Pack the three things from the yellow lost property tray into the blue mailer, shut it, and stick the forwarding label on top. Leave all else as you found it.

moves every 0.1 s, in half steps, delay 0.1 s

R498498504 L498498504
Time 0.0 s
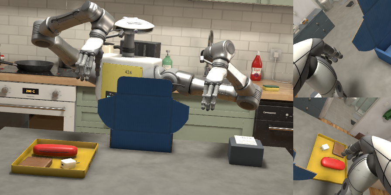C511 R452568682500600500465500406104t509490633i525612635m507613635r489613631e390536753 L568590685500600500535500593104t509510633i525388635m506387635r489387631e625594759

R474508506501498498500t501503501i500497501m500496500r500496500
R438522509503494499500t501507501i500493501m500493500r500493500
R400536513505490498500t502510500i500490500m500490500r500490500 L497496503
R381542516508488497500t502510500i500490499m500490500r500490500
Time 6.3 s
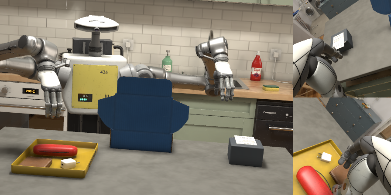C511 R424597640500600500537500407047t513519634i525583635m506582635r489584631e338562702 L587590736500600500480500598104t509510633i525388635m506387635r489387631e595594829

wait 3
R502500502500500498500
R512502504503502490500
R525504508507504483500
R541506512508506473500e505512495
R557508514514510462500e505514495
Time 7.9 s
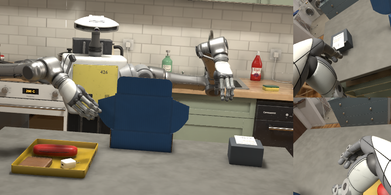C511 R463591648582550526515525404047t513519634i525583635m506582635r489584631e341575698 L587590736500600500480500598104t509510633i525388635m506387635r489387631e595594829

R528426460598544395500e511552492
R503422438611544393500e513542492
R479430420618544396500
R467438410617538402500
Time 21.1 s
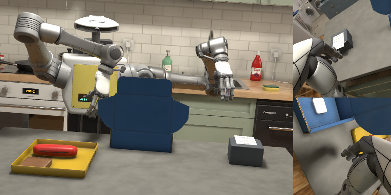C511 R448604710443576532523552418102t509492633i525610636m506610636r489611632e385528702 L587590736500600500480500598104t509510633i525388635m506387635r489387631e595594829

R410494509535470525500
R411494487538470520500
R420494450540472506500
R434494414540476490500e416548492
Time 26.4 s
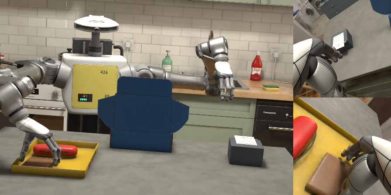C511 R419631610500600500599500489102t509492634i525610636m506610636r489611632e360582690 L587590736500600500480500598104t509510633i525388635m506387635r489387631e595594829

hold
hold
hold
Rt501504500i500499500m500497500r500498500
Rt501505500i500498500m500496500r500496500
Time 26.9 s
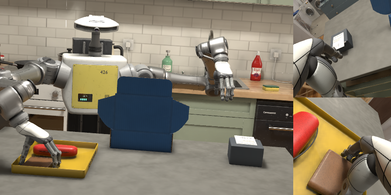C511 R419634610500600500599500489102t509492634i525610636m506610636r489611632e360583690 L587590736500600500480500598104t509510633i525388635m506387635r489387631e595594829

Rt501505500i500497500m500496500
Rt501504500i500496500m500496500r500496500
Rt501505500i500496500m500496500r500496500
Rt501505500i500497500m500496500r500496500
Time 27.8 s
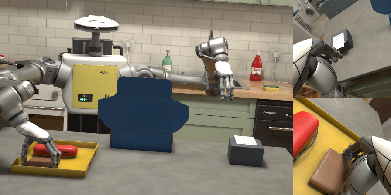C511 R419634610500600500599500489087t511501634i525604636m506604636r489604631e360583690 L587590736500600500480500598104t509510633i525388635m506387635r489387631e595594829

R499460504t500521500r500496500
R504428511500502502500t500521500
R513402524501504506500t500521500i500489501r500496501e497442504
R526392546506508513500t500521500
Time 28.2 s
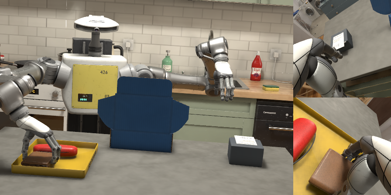C511 R419626611500600500599500489084t511502634i525602636m506603636r489603631e360580690 L587590736500600500480500598104t509510633i525388635m506387635r489387631e595594829

R542396569512514518500t500521500
R553404580513518522500t500521500r500497500
R556410585513520522500t499521500
R556410587513520524500t499521500
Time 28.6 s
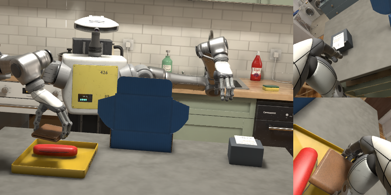C511 R427606623488599507597513480084t511502634i525602636m506603636r489603632e358565692 L587590736500600500480500598104t509510633i525388635m506387635r489387631e595594829

R556412589515520524500t499521500e539426508
R555416593513520524500t499521500r500496500
R550424600511520524500t499521500
R542436611506520525500t499521500
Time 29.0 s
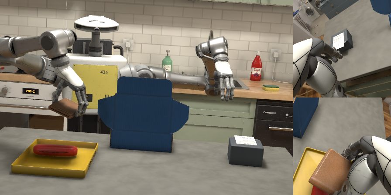C511 R438588642473595518590531468084t511502634i525602636m506603636r489603631e363550694 L587590736500600500480500598104t509510633i525388635m506387635r489387631e595594829

R535450620502520525500t499521500e521438521
R528466627498518526500t499521499e515440524
R519480634494518525500t499521499e513444524
R517492636492518525500t499521500e515448524
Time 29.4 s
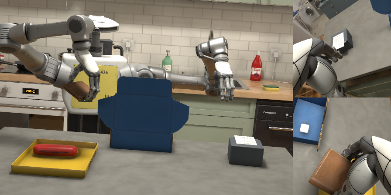C511 R445578666459588523577547457084t511502634i525602636m506603636r489603631e367537699 L587590736500600500480500598104t509510633i525388635m506387635r489387631e595594829

R515500636491520523500t499521500e523450526
R528508629489524521500t499521500e541450522
R551518619484532514500t499521500i499490501e566452520
R578526590479538503500t499521500r500496501e585460516
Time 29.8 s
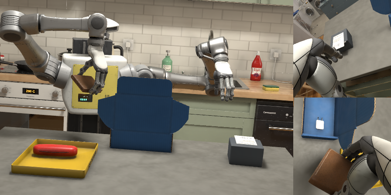C511 R449577693448582524561555443084t511502634i525602636m506603636r489603631e371526704 L587590736500600500480500598104t509510633i525388635m506387635r489387631e595594829

R597534555477542491500t498521500e591474511
R606538520476542482500t498521500e592488505
R609542498475542478500t498521500r500497500e592498503
R611542490475540474500t498521500
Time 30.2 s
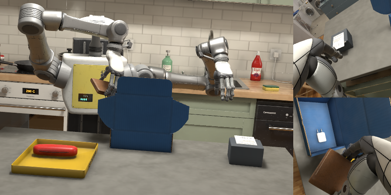C511 R468584706457587524542542420084t511502634i525602636m506603636r489603632e389520707 L587590736500600500480500598104t509510633i525388635m506387635r489387631e595593829

R611542488474540472500t498521500i500490501
R611542488474540472500t498521500r500496500
R611542486473540474500t498521500
R611546484473540474500t498521500
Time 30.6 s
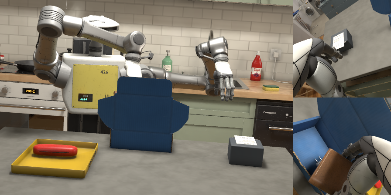C511 R492593703479596516522521405084t511502634i525602636m506603636r489603631e408521709 L587590736500600500480500598104t509510633i525388635m506387635r489387631e595593829

R610550482473540474500t498521500e615534529
R589556475477532478500t498521500e596540524
R552560465486518486500t498521500
R519550464493508491500t498521500
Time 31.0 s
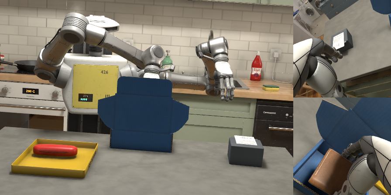C511 R515604698497600503498502400084t511502634i525602636m506603636r489603631e430528714 L587590736500600500480500598104t509510633i525388635m506387635r489387631e595593829

R501524478t498521500
Rt498521500
Rt498521500
Rt497521500
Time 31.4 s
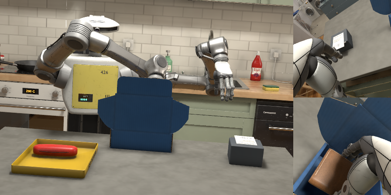C511 R518611694500600500494500400084t511502634i525602636m506603636r489603631e433533713 L586590736500600500480500598104t509510633i525388635m506387635r489387631e595593829

R496514499t497521500
R495544495t497521500
R493566493t497521499
R493570495t497521499e516538488
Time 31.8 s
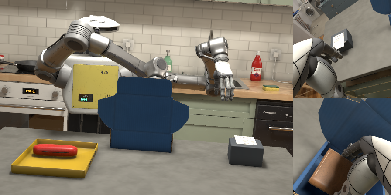C511 R518615693500600500494500400084t511502634i525602636m506603636r489603631e433535712 L587590736500600500480500598104t509510633i525388635m506387635r489387631e595593829

R494564497t497521500
R496556499t497521500r501496501
R498544500t497521500
R498532500t497521500
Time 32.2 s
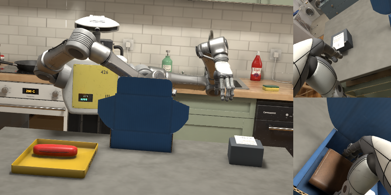C511 R517629692500600500494500400084t511502634i525602636m506603636r489603631e436542709 L587590736500600500480500598104t509510633i525388635m506387635r489387631e595593829

R498518502t497521500r500497500
Rt497521500
Rt497521500
Rt497521500
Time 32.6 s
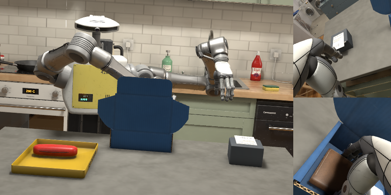C511 R517634692500600500494500400084t511502634i525602636m506603636r489603631e437545708 L587590736500600500480500598104t509510633i525388635m506387635r489387631e595593829

Rt497521500r500496500
Rt498511500i500495501m500497500r500498500
Rt500501500i500500501m500500501r500501500
R498494502t500499500i500501500m500501500
Rr500501500
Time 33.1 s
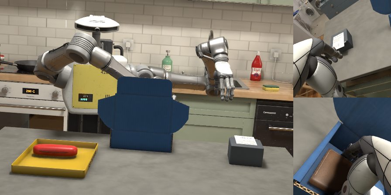C511 R517633692501600500494500400087t510500634i525604636m507604636r489604631e437545708 L587590736500600500480500598104t509510633i525388635m506387635r489387631e595593829

R498482502t500500501i500501500m500501500r500501500
R498464502m500501500r500501500
R497438504t500501500m500501500r500501500e494464513
R499414510
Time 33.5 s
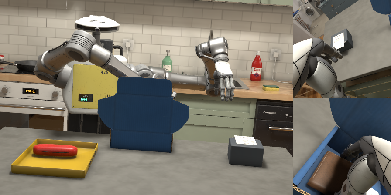C511 R517629692501600500494500400090t510499634i525605636m507605636r489605631e436543709 L587590736500600500480500598104t509510633i525388635m506387635r489387631e595593829

R484400516499500504500t500497499i499500499r499501500
R455402520503500508500
R422422523506498515500
R395448525509498522500t500499500i500501500e439446503
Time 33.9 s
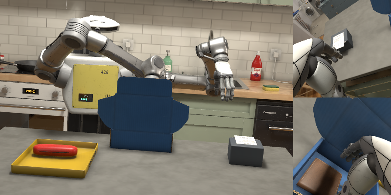C511 R512610695497600500494500400092t510497634i525605636m507606636r489606631e430532712 L587590736500600500480500598104t509510633i525388635m506387635r489387631e595593829

R379468525510498528500e435452503
R373474526510498530500
R373476526510498528500
R373476526510498528500
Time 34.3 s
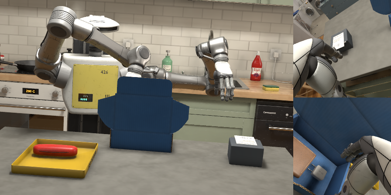C511 R487603700480598506496505400093t510496634i525606636m507606636r488606631e416521712 L587590736500600500480500598104t509510633i525388635m506387635r489387631e595593829

R371478524510498530500
R371478524510498530500e432470510
R373478514508498525500
R373476496507500521500
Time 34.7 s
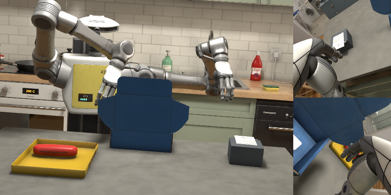C511 R461598705462592511496510401093t510496634i525606636m507606636r488606631e400514713 L587590736500600500480500598104t509510633i525388635m506387635r489387631e595593829

R386480461503502510500
R408484422497506495500
R435490391492508483500
R461494377487508476500
